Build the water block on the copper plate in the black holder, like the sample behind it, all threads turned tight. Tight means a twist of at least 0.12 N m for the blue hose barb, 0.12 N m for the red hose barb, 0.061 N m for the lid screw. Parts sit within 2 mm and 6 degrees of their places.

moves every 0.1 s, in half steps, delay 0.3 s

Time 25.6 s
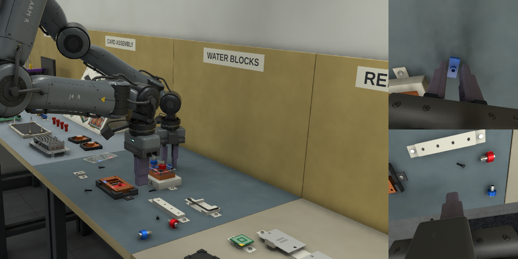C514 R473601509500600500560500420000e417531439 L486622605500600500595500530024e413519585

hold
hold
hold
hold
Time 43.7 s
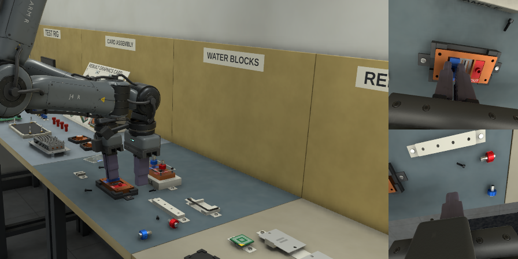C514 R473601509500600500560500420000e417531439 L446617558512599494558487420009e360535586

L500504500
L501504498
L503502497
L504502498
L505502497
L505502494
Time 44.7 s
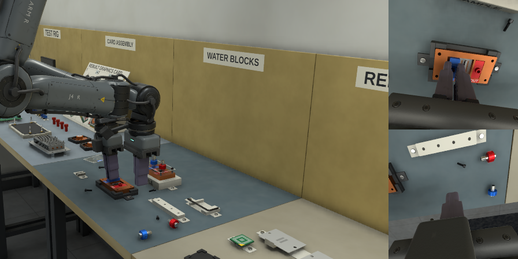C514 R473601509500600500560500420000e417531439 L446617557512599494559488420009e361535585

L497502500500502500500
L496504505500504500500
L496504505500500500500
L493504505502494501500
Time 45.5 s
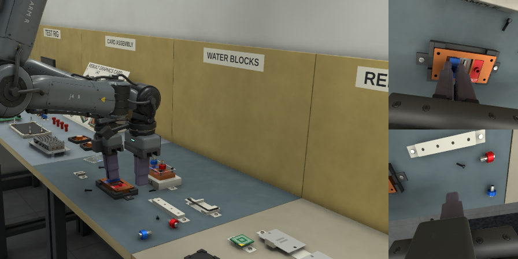C514 R473601509500600500560500420000e417531439 L446617557512599494559487421009e360535585

L499504502502504501500
L499504502500496500500
L499504502500492500500
hold
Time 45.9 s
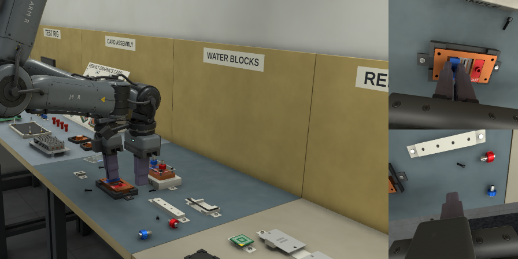C514 R473601509500600500560500420000e417531439 L446617558512599494557488419009e361535586

L501502498502502501500
L501502498502508501500
hold
L503502497498498499500
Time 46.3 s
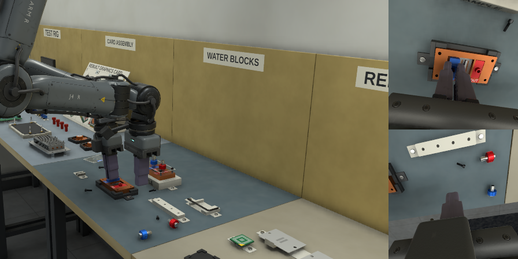C514 R473601509500600500560500420000e417531439 L446617558512599494559488420009e361535586

L504502495497492500500
L502502494
L500502494500502500500
L498504496501508498500
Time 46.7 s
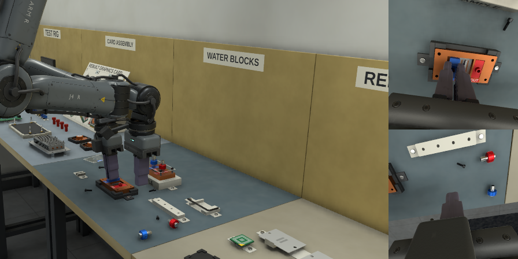C514 R473601509500600500560500420000e417531439 L446617558512599494559488420009e361535585

L497504500
L496504502500498500500
L493504502499494502500
L495504503500494503500
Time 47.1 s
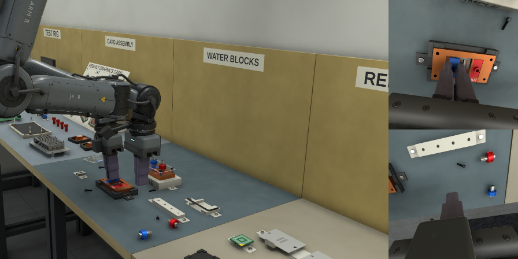C514 R473601509500600500560500420000e417531439 L446617557513599494557488419009e361535586

L495504503502500501500
L496504505502506501500
L496504505502506501500
L499504504
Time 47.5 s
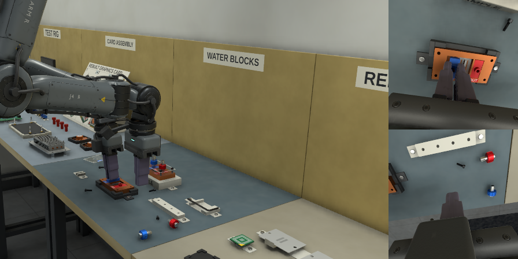C514 R473601509500600500560500420000e417531439 L446617557513599494559487420009e360535586

L500504503500496500500
L503504503500492500500
L504502501
L506502500502504501500
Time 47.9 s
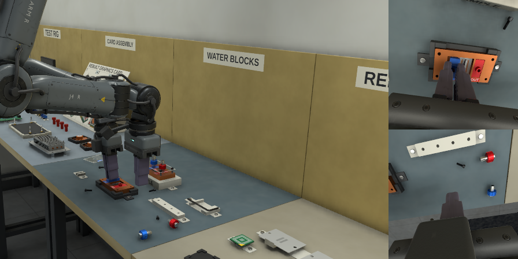C514 R473601509500600500560500420000e417531439 L446617558512599494558487419009e361534586

L504502498500508500500
L504502495
L504502495500496500500
L504502493500492500500
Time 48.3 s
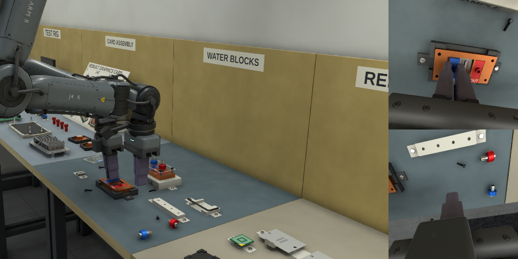C514 R473601509500600500560500420000e417531439 L446617558512599494557488419009e361535586

L501502493
L498502493498502499500
L495502496500508500500
L494504500
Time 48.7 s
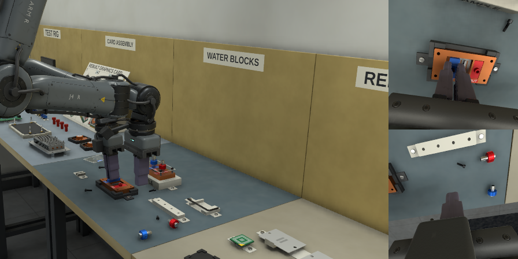C514 R473601509500600500560500420000e417531439 L447617557512599494560488421009e361535585

L493504502500498500500
L492504503500494500500
L492506506499494502500
L493504505500500503500
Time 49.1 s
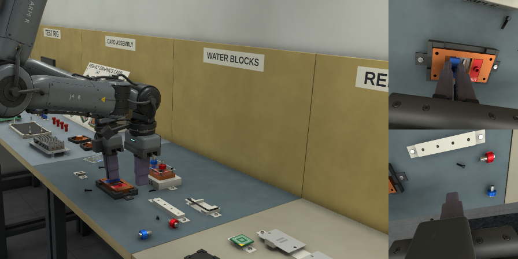C514 R473601509500600500560500420000e417531439 L446617557513599494558488420009e361534586

L495504503502506501500
L497504503502508501500
L497504503502502501500
L502504501502494501500
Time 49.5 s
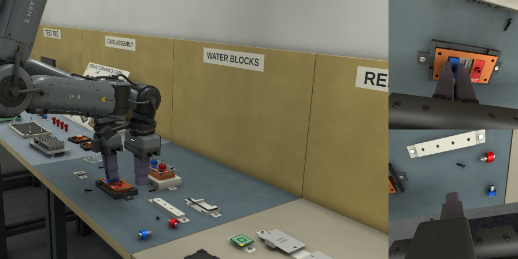C514 R473601509500600500560500420000e417531439 L446617558513599494558487420009e360534587

L503504503500492500500
L506504502500498500500
L506502502500504500500
L508502499502506501500
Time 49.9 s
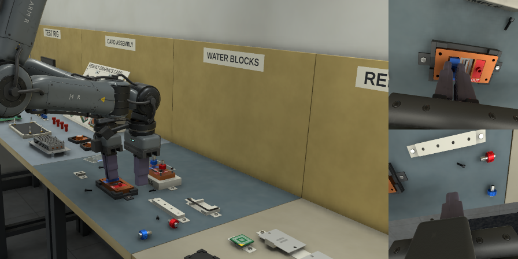C514 R473601509500600500560500420000e417531439 L446617558512599494559488420009e361534586

L510500501501502498500
L510500498500496500500
L510500495498492499500
L510500495
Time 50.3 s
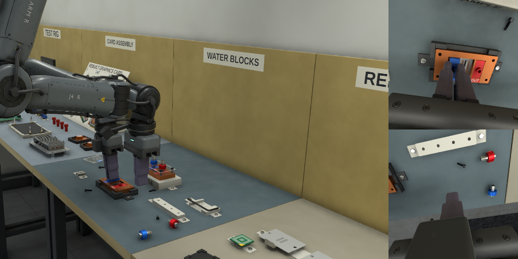C514 R473602509500600500560500420000e417531439 L446617558511599494557488419009e362535586

L510500498500504497500
L508500499501508498500
L506500500
L504500498498498499500
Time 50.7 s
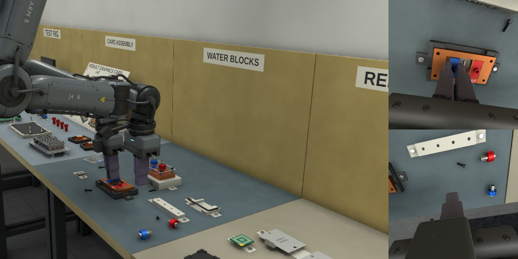C514 R473602509500600500560500420000e417531439 L447617557512599494559488420009e362535586

L505500497498492499500
L503502497
L498502499500502500500
L496502499501506498500
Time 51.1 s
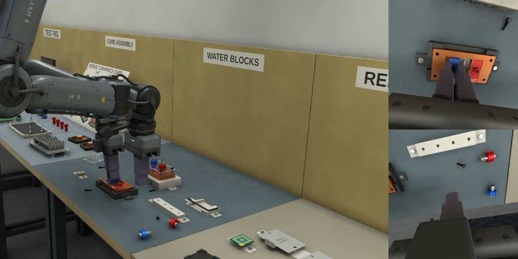C514 R473601509500600500560500420000e417531439 L447617557512599494559488420009e362535586

L496502499501506498500
L493504499500500500500
L493504502499494502500
L490504502499494502500
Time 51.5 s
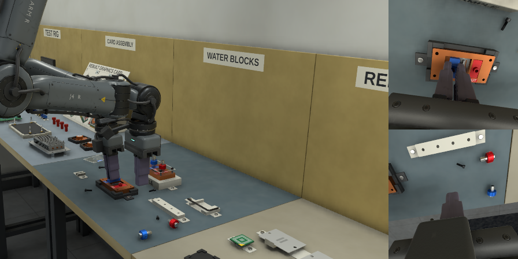C514 R473601509500600500560500420000e417531439 L447617557512599494557488419009e362534587

L492506501500500500500
L492506501502506501500
L490506502500506503500
L492504501500504503500
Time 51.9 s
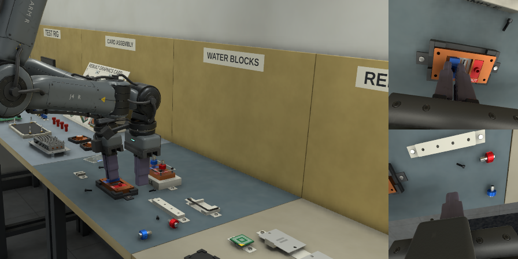C514 R473601509500600500560500420000e417531439 L446617557513599494559487420009e360534587

hold
hold
hold
L493498502498498499500
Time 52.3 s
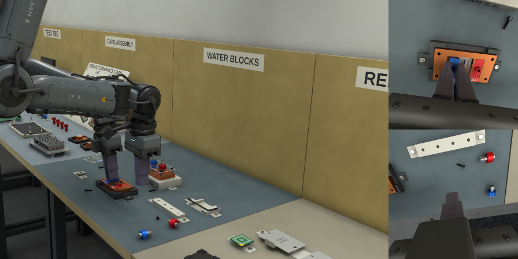C514 R473601509500600500560500420000e417531439 L446617557513599494557487419009e361534587

L492492503495494496500
L492488506494496495500
L496488505494498495500
L500492503
hold
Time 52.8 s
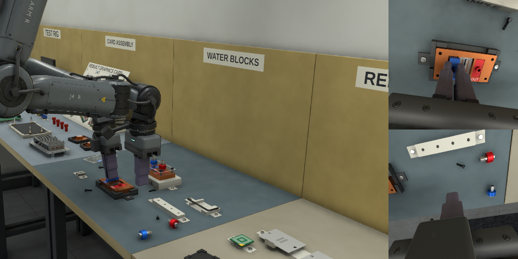C514 R473601509500600500560500420000e417531439 L445616558515599492559484421009e358534588

hold
hold
L500500500500500497500
L500500494
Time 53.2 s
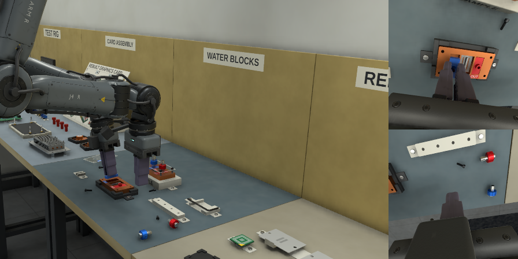C514 R473601509500600500560500420000e417531439 L445615558517598490559482421009e356533589

L498502493500502497500
L501504496
L500506500
L500510503
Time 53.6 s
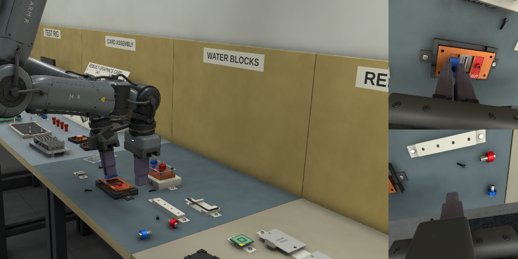C514 R473601509500600500560500420000e417531439 L444615558519598490558481421009e356533590

L499508502
L497504500503500503500
L496504499505500510500
L498504499508500518500
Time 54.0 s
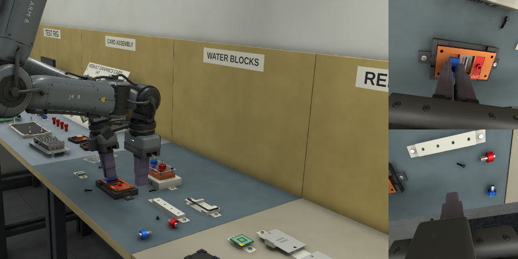C514 R473601509500600500560500420000e417531439 L444616558519598490558480421009e356533590

L500506497511500521500
L503510497513500522500
L501512498508500518500
L499498502495500490500
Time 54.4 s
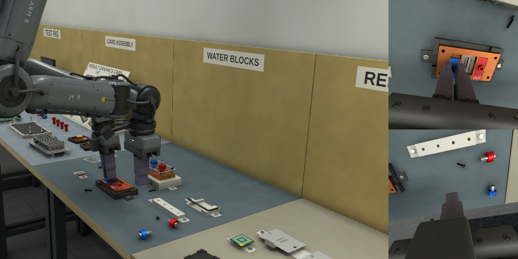C514 R473601509500600500560500420000e417531439 L444617558509600496559492420009e362535586

hold
L495500503
hold
hold
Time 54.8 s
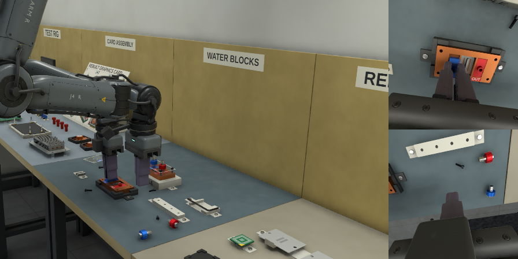C514 R473602509500600500560500420000e417531439 L444617558508600497559493420009e362535586

hold
L503496500
L507494498
L507496498
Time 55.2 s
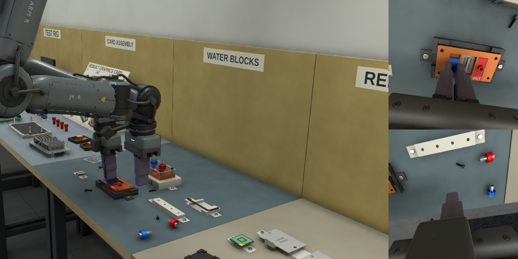C514 R473601509500600500560500420000e417531439 L444617558508600497559492420009e362535586

hold
hold
hold
hold
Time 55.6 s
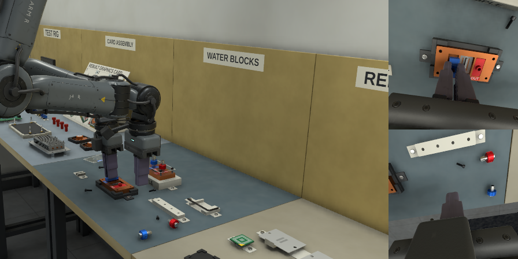C514 R473601509500600500560500420000e417531439 L445616557508600497559492420009e363535585

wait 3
L500502500
hold
L500504500
L500504500
L500504500
L500504500
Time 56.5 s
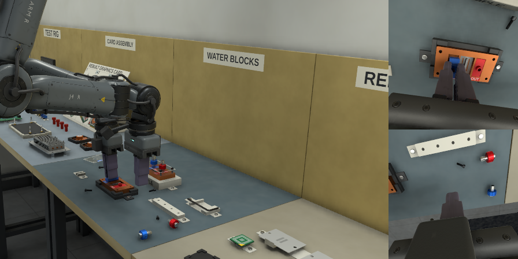C514 R473601509500600500560500420000e417531439 L445616557508600497559492420009e363535585

hold
L500504500
hold
hold
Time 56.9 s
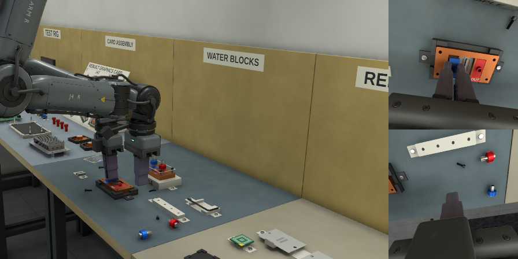C514 R473601509500600500560500420000e417531439 L445617557508600496559492420009e363535586

hold
L501504498
L500504497
L497502497
L496502499
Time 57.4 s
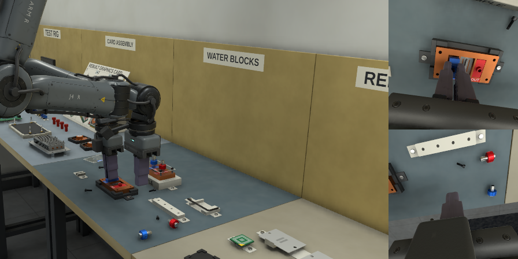C514 R473601509500600500560500420000e417531439 L445617557508600496559492420009e363535585

L497504500
L499504502
L499504504
hold
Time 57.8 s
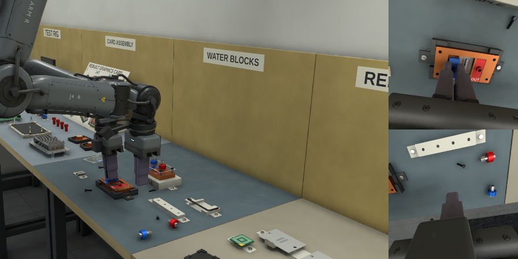C514 R473601509500600500560500420000e417531439 L445617557509600497559492420009e363535586

L502504504
L503504505
L505502504
hold
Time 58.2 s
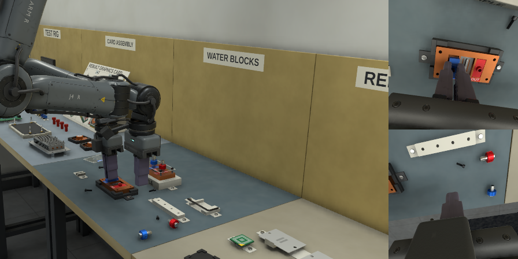C514 R473601509500600500560500420000e417531439 L445617557508600496559492420009e363535586

L501502498
L501502496
L500502494
L498504499
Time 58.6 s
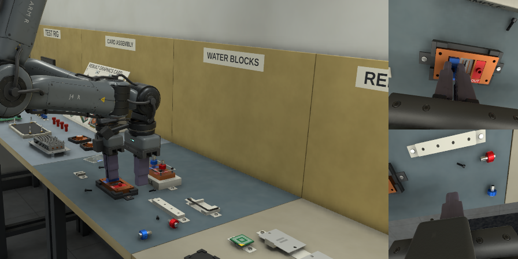C514 R473601509500600500560500420000e417531439 L446617558508600497559492420009e364535586

hold
L497506500
hold
hold
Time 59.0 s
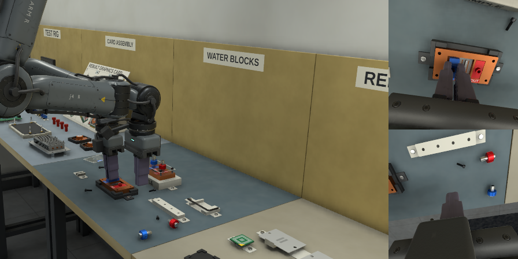C514 R473601509500600500560500420000e417531439 L446617557509600497559492420009e363535586

L498504499
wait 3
L497504497
L494504495
L492504493
L490504494
L488506492
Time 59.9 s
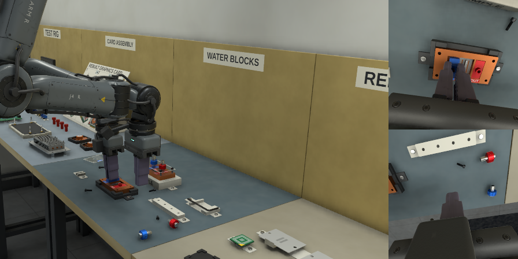C514 R473601509500600500560500420000e417531439 L446617557509600497559492420009e363535586

L485506492497500503500
L487506494
L488506495
L491508495
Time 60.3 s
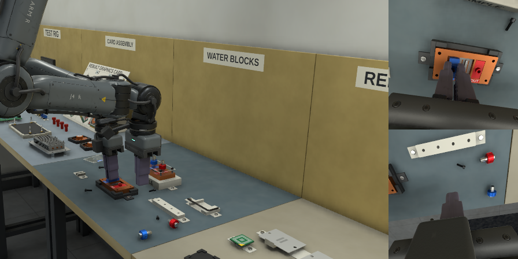C514 R474601509500600500560500420000e417531439 L446617557510599497559492420009e363534587

L493508496500502503500
L496506499
L491506495
L493506496
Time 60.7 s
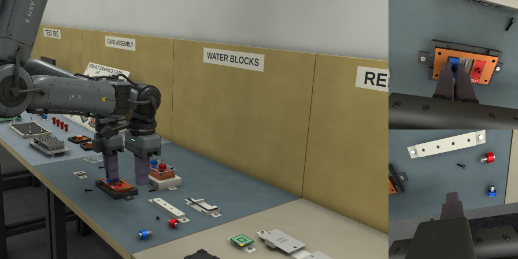C514 R473601509500600500560500420000e417531439 L446617557509600497559492420009e363534586

hold
L494506498
L496506499
hold
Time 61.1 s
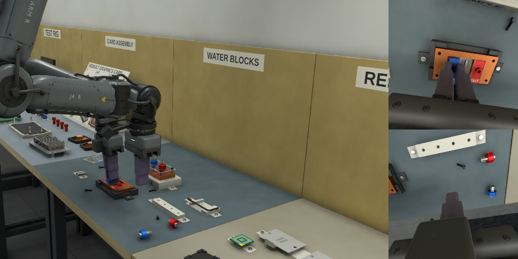C514 R473601509500600500560500420000e417531439 L446617557509600497559492420009e363535586

L497504500
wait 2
L500506500
L497504500
L496504502
L496504505
L498504506
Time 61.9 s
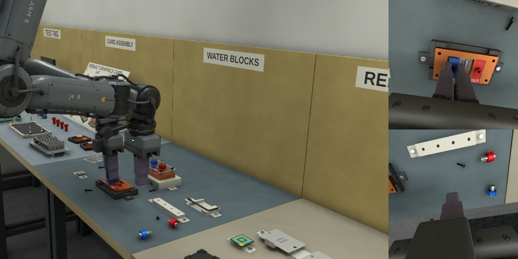C514 R473601509500600500560500420000e417531439 L446617557509600497559492419009e364535586

hold
L499504507
L501504508
L502504507
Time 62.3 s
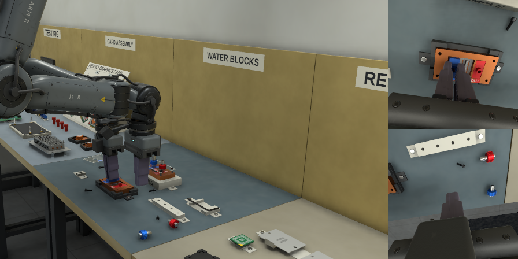C514 R473601509500600500560500420000e417531439 L446617558509600496559492419009e364535586

L503504505
L506504505
L509502505500500500500
L510502504
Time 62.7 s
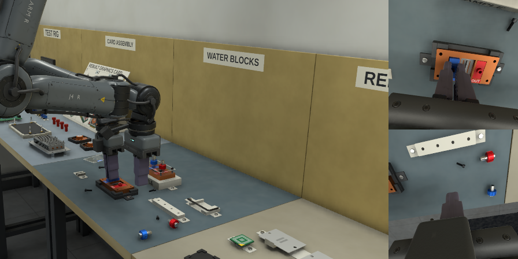C514 R473601509500600500560500420000e417531439 L446617558508600496558492419009e364535586

hold
L507500501
L506500500500500500500
L504500498
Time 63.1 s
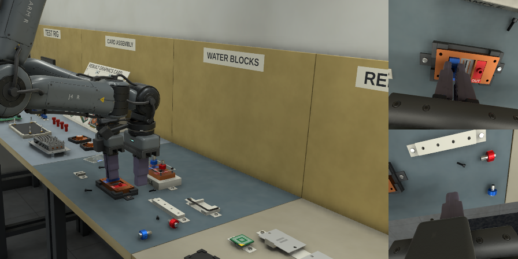C514 R473602509500600500560500420000e417531439 L446617558508600496558492419009e365535586

L506498500
L507496498
L508492499
L507494501
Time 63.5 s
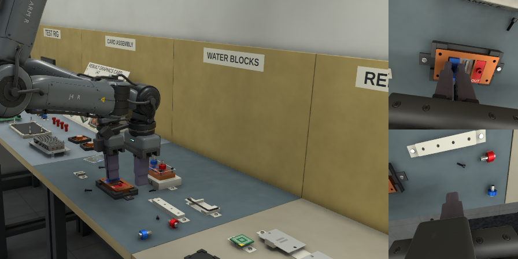C514 R473601509500600500560500420000e417531439 L446617558507600496558492419009e365535585

L502500501
L500504500
L500504500
L500504500
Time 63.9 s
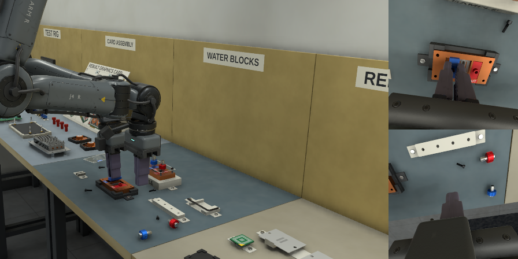C514 R473601509500600500560500420000e417531439 L447616558508600496558492419009e365535585

L500504500
L500504500
L498504499
hold
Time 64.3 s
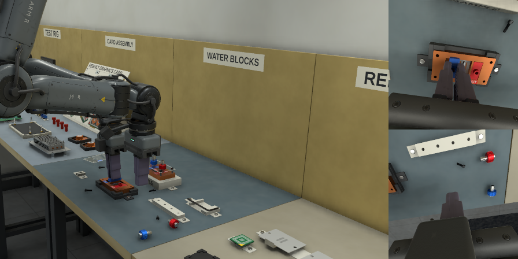C514 R473601509500600500560500420000e417531439 L447617558508600496558492419009e366535585

hold
L490500499494498495500
L486494498492498488500
L484490500492500485500
L487490499491500486500
hold
